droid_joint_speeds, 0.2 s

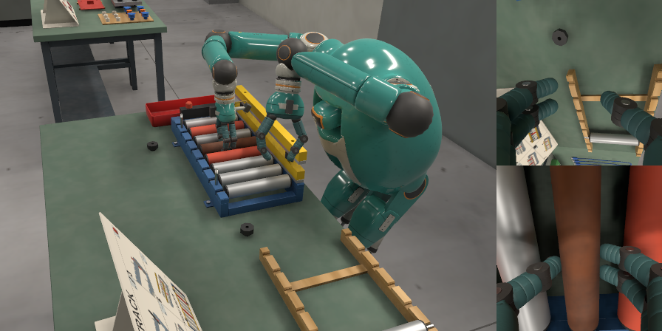R joints 110 51 -71 107 93 -91 -9, 465 -64 58, 0 1 -100, 1 100 1, 34, tips 0 -25 145, 12 26 146, -12 26 146. L joints 123 86 -68 120 -83 108 -132, 457 296 216, 20 28 -94, -96 24 -14, 41, tips 0 30 145, 12 -29 147, -12 -29 146. Torso joints 387. Base. Camera 927 1214 796, -34 -79 -51, -93 37 3

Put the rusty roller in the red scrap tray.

[0.00, 0.00, 0.00, 0.00, 0.00, 0.00, 0.00, 0.87, 0.000, 0.104, -0.056, 0.000, -0.083, -0.031, 0.000, -0.078, -0.031, 0.00, 0.00, 0.00, 0.00, 0.00, 0.00, 0.00, 0.67, 0.000, 0.000, 0.000, 0.000, 0.000, 0.000, 0.000, 0.000, 0.000, 0.000, 0.000, 0.000, 0.00]
